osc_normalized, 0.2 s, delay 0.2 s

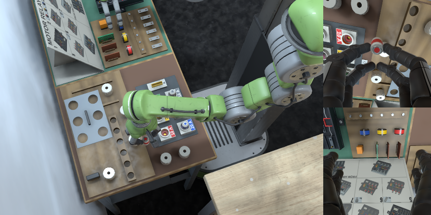R 415 -330 208, 0 0 -100, 0 100 0, 126, tips 18 -74 147, 18 74 147, -18 74 147, -18 -74 147. L 446 133 131, 1 0 -100, 99 17 1, 17, tips 19 16 147, 18 -17 147, -18 -10 144, -18 7 144. Base. Camera 513 488 1261, -13 -35 -93, -94 33 1

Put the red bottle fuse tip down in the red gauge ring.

[0.000, 0.000, 0.000, 0.000, 0.000, 0.000, -1.00, 0.000, 0.000, 0.000, 0.000, 0.000, 0.000, 0.000, 0.000, 0.000, 0.000, 0.000, 0.000, -0.142, -0.057, -0.117, 0.000, 0.000, 0.000, 0.96, 0.000, 0.000, 0.000, 0.000, 0.000, 0.000, 0.000, 0.000, 0.000, 0.000, 0.000, 0.000, 0.000, 0.000, 0.000]
